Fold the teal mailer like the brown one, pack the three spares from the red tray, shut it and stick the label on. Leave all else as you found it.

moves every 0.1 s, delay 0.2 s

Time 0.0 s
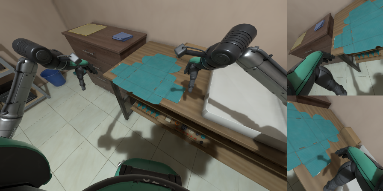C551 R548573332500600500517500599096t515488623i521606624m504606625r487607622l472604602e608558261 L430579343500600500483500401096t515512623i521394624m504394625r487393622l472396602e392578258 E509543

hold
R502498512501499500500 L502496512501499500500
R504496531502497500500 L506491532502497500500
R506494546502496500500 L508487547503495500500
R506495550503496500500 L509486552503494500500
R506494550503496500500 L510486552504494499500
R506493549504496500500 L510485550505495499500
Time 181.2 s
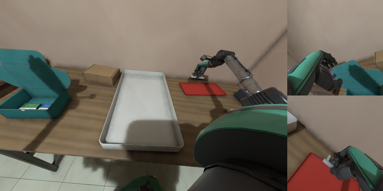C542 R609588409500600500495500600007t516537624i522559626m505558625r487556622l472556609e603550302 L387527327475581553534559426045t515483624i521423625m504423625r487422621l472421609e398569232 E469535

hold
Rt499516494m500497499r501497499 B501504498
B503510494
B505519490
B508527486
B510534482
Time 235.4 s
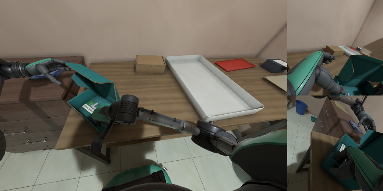C548 R462598297492600504411491545004t516538624i520558625m504557625r487555622l473554609e564591284 L412569345587543478465525409092t515506624i521400626m504400625r487400622l472400605e402564263 E486540

R509499510500495500500t501522491r501496499l499500500 Lt500495500i500510500m500506500l500505502
R512499514500492500500 Lt500495500i500503500m500505500r500505500
R516500519500489500500 Li500499500m500501500
R520500523500487500500 Lt500491500i500501500m500502500
R524500527500486501500 Lt500498500i499500500
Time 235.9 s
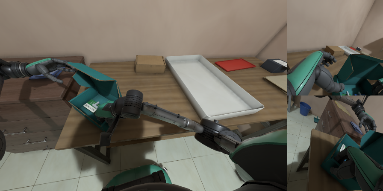C548 R466598301491600503407491536004t516538624i520558625m504556625r488554622l472554609e571588286 L412569345588543478466524409070t515496624i521411626m504410625r487412622l473410609e402564263 E486540

R526500530500484501500 L501500499499499500500t500493500i500504500m500503500
R528499533500482500500 L502498497497494499500t500503500i500501500m500501500
R529499535500481500500 L504496494496488499500
R529499535500481500500 L506496492495485499500
R529499534500481501500 L507496492494485499500
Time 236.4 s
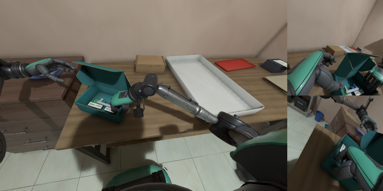C548 R479599316491600500401491508004t516538624i520558625m504556625r488554622l472554609e582580289 L412569345589542482471522407062t515490624i521413626m504413625r487412622l473410609e401570258 E486540

R528499533500482501500 L507497493494485499500t500501500
R527500531500483500500 L509498494494485499500
R525499529500484500500 L512499495495484499500
R522499525500486500500t500522491r500496498l501500500 L515499497495484499500
R518499521500488500500 L519500500495485500500
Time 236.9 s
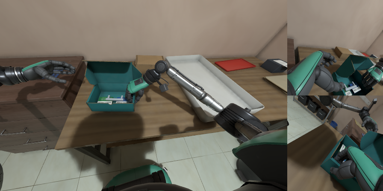C548 R494599333490599497403490476004t516538624i520559625m504556625r488554622l472554609e583574294 L416567342591541503498512401066t515493624i521413626m504413625r488412622l473410609e400582242 E486540

R514499517501490500500 L524500503494485499500
R510499512501493500500 L528502505494485499500e503508485
R506500507 L528502506495486499500e503506489
R503500503500499499500 L518501504497491499500
L507500501
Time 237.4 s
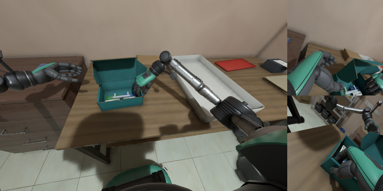C548 R502599342491599495409490459004t516538624i520559625m504556625r487553622l473554609e580571297 L428568344588541524526502403066t515493624i521413626m504413625r487412622l472410609e402588233 E486540

Rt499522491i500487495m500494497
hold
L501499501t500497500i500501500m500503500r500503500l500502500
L507499507500502500500t500495500i500503500m500505500r500505500l500504500
L512500513500505500500l500503500
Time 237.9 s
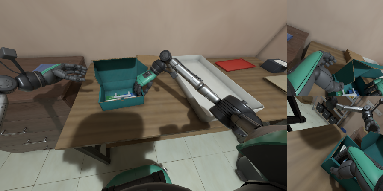C548 R502599343492600495409490459004t516538624i520559625m504556625r487553622l473554609e580571298 L431568345587541528531500405066t515493624i521413626m504413625r488412622l473410609e403588232 E486540

L514501514500506500500t500496500i500504500m500505500r500505500l499500499
L514501513500505500500t500496500i500504500m500505500r500505500l499497498
L512500510500504500500t500496500i500504500m500505500r500505500l499497498
L511499508500504500500t500496500i500504500m500505500r500505500l499492498
Rt498522491 L509499505500504500500t500496500i500505500m500505500r500505500
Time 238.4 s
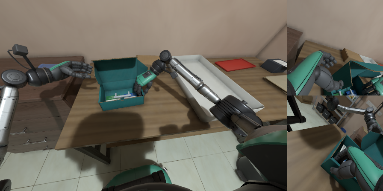C548 R502599343492600495409491459004t516538624i521559625m504556625r487553622l473554609e580571298 L436569350589541522524500403055t515488624i521417626m504419625r488418622l473417611e404587239 E486540

L509499504500504500500t500496500i500505500m500505500r500505500
L508500502500504500500t500496500i500505500m500505500r500505500
L507499501500503500500t500496500i500506500m500505500r500505500
L507499501500502500500t500496500i500506500m500505500r500505500
L507499502500502500500t500496500i500506500m500505500r500505500
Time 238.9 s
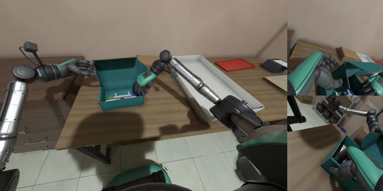C548 R502599343492600495409491459004t516538624i521559625m504556625r487553622l473554609e580571298 L442568353590541514516500401041t515482624i521425626m504428625r488427622l472410609e406586245 E486540

L506499503t500496500i500506500m500505500r500506500
L506499503t500496500i500507500m500505500r500506500
L507499503t500495500i500507500m501500500r500506500
L508499502t501495500i500507500m500499500r500506500
L508499502500501500500t501494500i500507500r500500499
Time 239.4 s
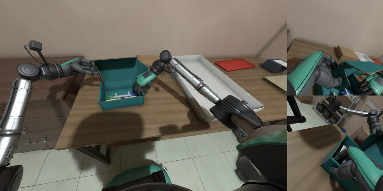C548 R502599343492600495409491459004t516538624i521559625m504556625r487553622l473554609e580571298 L445568354590541512514499401029t514478625i521433626m504434625r488434622l472410609e407585247 E486540

L508500502501501500500t501499500i500507500
Rt497522491m501495498 L507500502503500501500t501497499i500502499m500501500r500501500
L506499501505500501500t501491498i500504498m500503499r500500501
L504499500506500501500
L503499500506500501500t501491498i500504498r500502499
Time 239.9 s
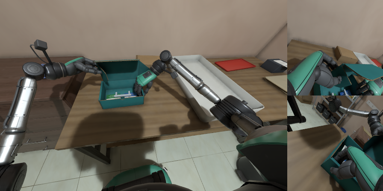C548 R502599343492600495409491459004t516538625i521559625m504556625r487552621l473554609e580571298 L448568355590541513513502401023t515475625i521441626m504433625r488436621l472410609e409585248 E486540

L502499500504500501500t500493498i499506498
L502499500503500501500t500493498m500501500
L501499499t500493498i500506498
L501500498t500492498i500506498m500502499
Lt500492498i500506498
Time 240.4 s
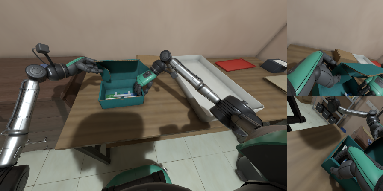C548 R502599343492600495409490459004t516538625i521559625m504556625r487552621l473554609e580571298 L449567356589542517513511401014t515469623i520443625m504436625r488438621l472410609e410587247 E486540

Lt500491497i500507498
Lt500491497m500501500l500501500
Lt500490497i500507498m500502500
Lt500490497i499507498
Rt496522491r501498499 Lt500489497i499508498m500502500r500501500l500502500
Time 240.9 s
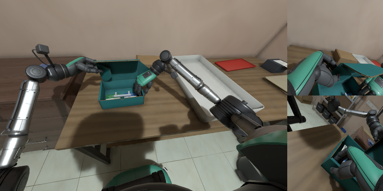C548 R502599343492600495409490459004t516538625i521559625m504556625r487552621l473554609e580571298 L449567355589542517513511401009t516465622i521445624m504438624r488438621l472411609e410587247 E486540

Lt500489497i499509497m500502500
Lt500488496i499509497m500503500
Rt496519493i500488496m500496498r500499499 Lt500487495i499510496m500503499r500501500l500502500
Rt498508497i500495498m500498499r500499500 Lt500486495i499511496m500503499
Rt500499500i500501500m500501500r500501500 Lr500501500
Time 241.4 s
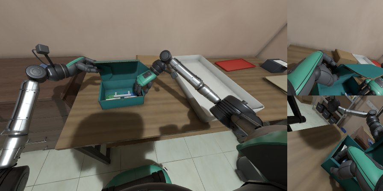C548 R502599343492600495409490459004t516538625i521559625m504556625r488553621l473554609e580571298 L449567355589542517513511401004t515463622i521447624m504441624r488439621l472413609e410587247 E486540

Rt500499500l500501500 Lr500501500l500502500
Rt500499500i500502500m500502500r500502500l500503500 Lt501486495i500512495m500501500
R500499499t499499500i500502500m500503500r500503500l500504500 Lr500501500
Rt499496499i500505500m500505500r500506500l500506500 Lr500501500l500502500
Rt499489499i500510500m500510500r500514500l500511500
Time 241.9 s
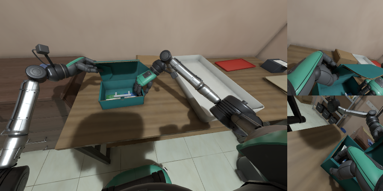C548 R502599343491600495409490459009t516535625i521561625m504557625r488554621l473555609e580571298 L449567355589542517513511401002t514462623i520447625m504444623r488441621l472416609e410587247 E486540

Rt499482498i500515500m500513500r500518500l499517500 Lt501485494i499513495m500502499r500501500
Rt499481500i500517500m500513500r500520500l500519500
Rt500482500i500518500m500515500r500513501l500521500 Lr500501500l500502500
Rt500485500i500517500m500516500r500517500l500518499 Lt500489497i501511496m500500501l500501500
Rt500490500i500510500m500514500l500512499 Lt500491497i501510496
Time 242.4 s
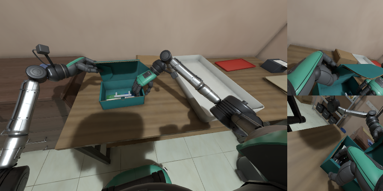C548 R502599343491600495409490459039t515519624i521576625m504571625r488573621l472573609e580571298 L449568355589542517513511401001t514463623i519448625m504444623r488442621l472418609e410587247 E486540

Ri500503500m500509500 Li501509497m500499501l500501500
Lt500488496i499509496
Lt500485495i499510496m501501500r500501500
Ri500499500 Lt500483494i499512495m501502499l501502500
R500499500
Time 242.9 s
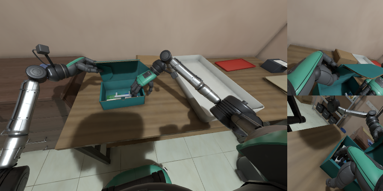C548 R502599343491600495409490459070t515504624i521590625m504589625r488590621l472591609e580571298 L449568355589542517513511401002t515463623i521448625m504445624r488443621l472420609e410587247 E486540

R500498499 Lt500483493i499514494m500503499r500501500
R500497498 Ll500501500
R500497498 Lr500501500
R501494497500502500500
R501491496500505500500
R502486495499511500500
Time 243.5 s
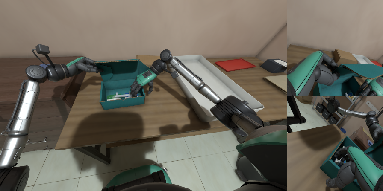C548 R502598342491600496409490459070t515504624i521589625m504589625r488590621l472591609e581571298 L449567355589542517513511401001t515463623i521448625m504445624r488444621l473422609e410587247 E486540

R502483494499515501500
R502481493500518501500 Lt500484494i499513495r500501500l500501500
R503482493500519501500 Lt500489496i499510496m500501499
R505484495499518501500 Lt500488496i498511496
R508487496497517502500 Lt499485494l500501500
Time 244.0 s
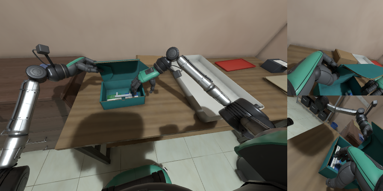C548 R503589339489599498402489486070t515504624i521589625m504589625r488590621l472591609e589570293 L449567355589542517513511401001t515463624i522449625m504446624r488444621l473423609e410587247 E486540

R512488498495516503500 Lt499488496i499510496
R517490500492516503500
R521490501490515503500 Ll500501500
R522490503490515504500 Lt500485495i498510496r500501500
R523491504489515505500 Lt500483494i498511495m500501500l500501500
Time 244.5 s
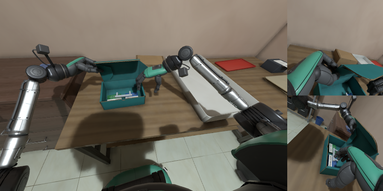C548 R509583338484598493402485514070t515504624i521589625m504589625r488590621l472591609e597569288 L449567355589542517513511401002t514464624i522449625m504446623r488445621l472424609e410587247 E486540

R523492506489515506500 Lt501481493i498513495m500502500r500502499l500501500
R521493507489515506500 Lt500487495i499511495m500501500
R519493507490515506500 Lt500489496i499510496l500501500
R516493508491514505500 Lr500501500
R513493510491514504500 Lt500488496l500501500
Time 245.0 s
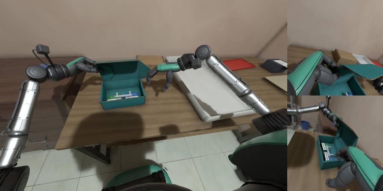C548 R520579341471594481412481543070t515504624i521589625m504589625r488590621l472591609e606565281 L449567355589542517513511401001t514464624i520449625m504446624r487445621l472425609e410587247 E486540

R511494513491514504500 Lt500487496i500511496
R510494516491514504500
R509495519491514504500
R507494520491514504500
R506495521491513505500
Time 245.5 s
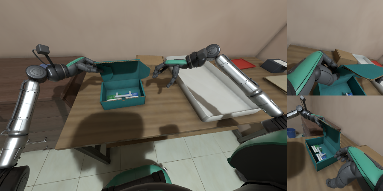C548 R526575348456586475429484569070t515504624i521589625m504589625r488590621l472591609e609563278 L449567355589542517513511401002t514464624i521449626m504446623r487445621l472426609e410587247 E486540

R505495522492513505500 Lt500484494i499511495l500501500
R503496523492513505500 Lt501482494i499512495m500502500r500502499
R502496522492514506500 Lt501479492i499513494m500503499
R501496521492514507500 Lt501481493m500502499l500501500
R500497520492513507500 Lt500487496i499510496m500501500r501501500
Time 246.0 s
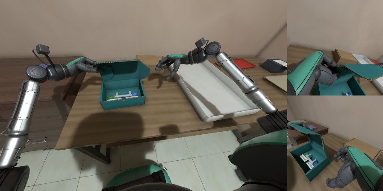C548 R528572360442577474449490585070t515504624i521589625m504589625r488590621l472591609e607564281 L449568355589542517513511401001t514464624i521449626m504446624r487446621l472426609e410587247 E486540

R497497517493513507500
R496498514494513508500 Ll501501500
R494499512495513508500 Lm500501499
R492499510495513509500
R489500507496513509500
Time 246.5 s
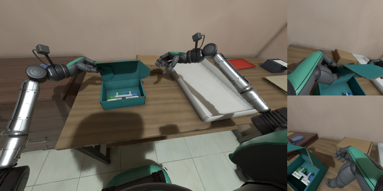C548 R526571369427565481471496596070t515504624i521589625m504589625r488590621l472591609e605566282 L449568355589542517513511401001t514464624i521449626m504446624r488446621l473428609e410587247 E486540

R487499505496512510500
R484500504497512510500
R482500503497512510500
R480501501498512510500
R480501500498511510500
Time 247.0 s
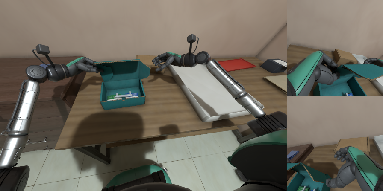C548 R518570372414550495494499600070t515504624i521589625m504589625r488590621l472591609e604570280 L449568355589542517513511401001t514464624i521449626m504446624r488446621l473428609e410587247 E486540

R485500499499507507500
R493499500500503503500
R499500500
hold
hold
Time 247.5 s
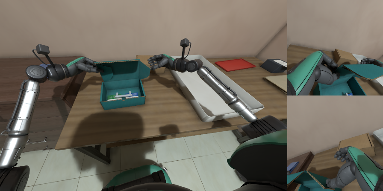C548 R512570373409541504505500600070t515504624i521589625m504589625r488590621l472591609e602573279 L449568355589542517513511401001t514464624i521449626m504446624r488446621l473428609e410587247 E486540

R499500497
R497501495500499500500
R495501494500497500500
R493501493500496500500
R491502493500495500500
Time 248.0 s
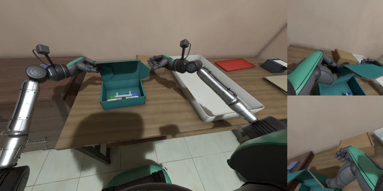C548 R511571371409541502503500600070t515504624i521589625m504589625r488590621l472591609e602573278 L449567355589542517513511401001t514464624i521449626m504446624r488446621l473428609e410587247 E486540

R490502493500493500500
R489501493500492500500
R488500493500491501500
R487501493500491500500 Lt502487495m500502499r500503499
R486501495500492500500
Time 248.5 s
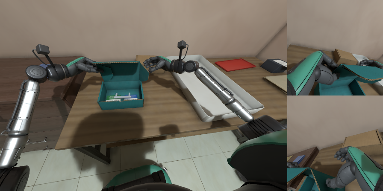C548 R506571368409541492492501600070t515504624i521589625m504589625r488590621l472591609e600574279 L449568355589542517513511401001t514464624i521449626m504446624r488445622l473428609e410587247 E486540

R485500496500492500500
R485499497500492500500
R490499499500495500500 Lt502486496r500504498
R495500499500498500500t501500501 Lt502484495i499511496m500503499l500501500
Rt502500501 Lt502482494i499512495m500504498r500505498
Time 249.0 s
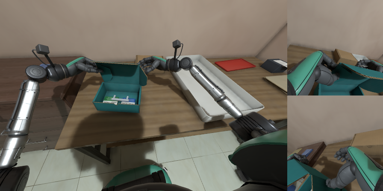C548 R499572365411541479477501597070t514504624i521589625m504589625r488590621l472591609e595576284 L449567355589542516513511401001t514464624i521449626m504446624r488444622l473428609e410587247 E486540

Lt503481493
R500499499i500499500m500498500r500498500l500498500 Ll500501500
R508498495500506500500t501506500i500493500m500493500r500493500l500493501
R518496489500513500500t501509500i500488500m500488500r500488500l500488500
R522495483500515500500t500509500i500488500m500488500r500488500l500489500
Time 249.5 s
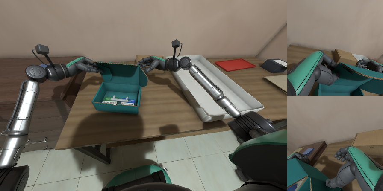C548 R499572365412541478476501597070t514503625i521589625m504588625r488589621l472590609e594576284 L449568355589542516513511401001t514464624i523450626m504446624r487444622l472429609e410587247 E486540

R520495480500514500500t500509500i500495500m500495500r500495500l500496500 Lt502483494r501505498l500501500
R517497480500511500500t500509500i500495500m500496500r500496500l500497500 Lt501488496i497509496m501502499
R514498480500508500500t500503499m500498499
R511500477500505500500t501510498i500491499m500494499l500498500 Lt502485495i498510495m500503498l501501500
R509502474500503500500t500502500i500499500m500499500 Lt502483494i499512495m500503498
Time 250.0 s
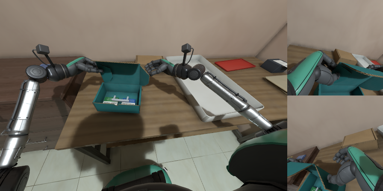C548 R510570356409541501501500600043t515518625i521575625m504576625r488576622l472577609e610570270 L449567355589542516513511401001t514464624i521449626m505446624r487446622l472430609e410587247 E486540

R504503473499502500500t500506499i500497499m500498500 Lt503481493i499513495m500504498l501501500
R499504475t499496501i500504501m500502501 Ll500501500
R492504480500502500500i500502500m500501500
R487503485500504500500 Lr501505497l500501500
R486502488500506500500t500499500
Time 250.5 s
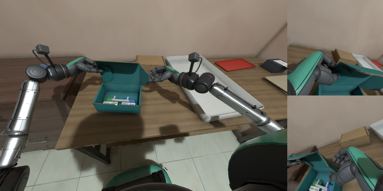C548 R511571344409542505505501600036t515522624i521573625m504574625r488575622l472577609e614568261 L449567355589542516513511401001t514464624i520449626m504447623r487446622l472431609e410587247 E486540

R487500490500507500500
R491496494500511500500
R495492498500515500500
R498493500500512500500
R500496501
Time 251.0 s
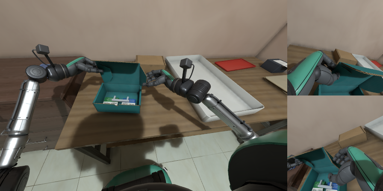C548 R506570340412541521524501597040t515519624i521574625m504574625r488575622l472577609e602585256 L449567355589542516513511401001t514464624i520449626m504447623r488446621l472431609e410587247 E486540

R500499501
hold
Rt500502500i501501500m500499500r500498500l500499500
R500500500500501500500t500505500i500501500m500495500r500495500l500495500
R500500502
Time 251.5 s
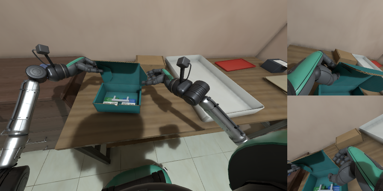C548 R506570341413542525528501596040t515520624i521574625m504574625r488575622l472577609e600587256 L449567355589542516513511401001t514464624i520449626m504447623r488446621l472431609e410587247 E486540

R499500503500502500500t500505500m500495500r500495500l500495500
R499500503t500504500m500501500r500495500l500495500
R499500502501502500500t500504500r500495500l500495500
R499500502500502500500t500504500r500495500l500495500
R499499503500502500500t500504500r500495500l500495500e497502503
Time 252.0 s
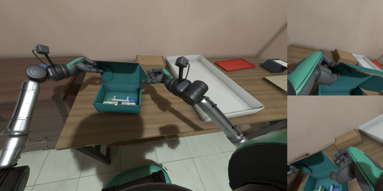C548 R506570342413542527531501595032t515526624i521575625m504570625r488568622l472570609e599588256 L449567355589542516513511401001t514464624i520449626m504447623r488446621l472431609e410587247 E486540

R499499503500502500500t500504500r500495500l500495500e497501503
R500500502500502500500t500504500r500501500l500494500e498501501
Rt500504500l500494500
Rt500504500l500494500
Rt500504500l501494500
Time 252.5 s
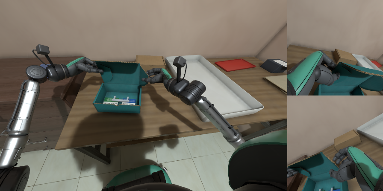C548 R505570344414542531534500594026t515532624i521575625m504572625r488564622l472561609e597589257 L449568355589542516513511401001t514464624i520449626m504447623r488446621l472431609e410587247 E486540

Rt500504500l501494500
Rt500504500
R499500503501504499500t500504500
R498500506502509498500t500504500
R497499507502512497500t500504500
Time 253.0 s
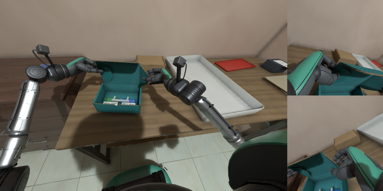C548 R505570344415542531534500594021t515538624i521575625m504572625r488565622l473553609e597589257 L449568355589542516513511401001t514464624i520449626m504447623r488446621l472431609e410587247 E486540

R497499507501513497500t500504500 Lt502483495i500512495r500504498l500501500
R496500505501513498500t500503499i500497500m500498500r500502500l500517500 Lt502488496i500510496m500502498r500503498
R495500502500513499500t500507497i500495500m500496500l500516500
R494500500500514499500t500507496i500494499m500496499r500501500 Lt502487496i499509496m500502499l500501500
R493500499500514499500t500508497i500495499m500496499r500498500l500504499e471510505 Lr500502499
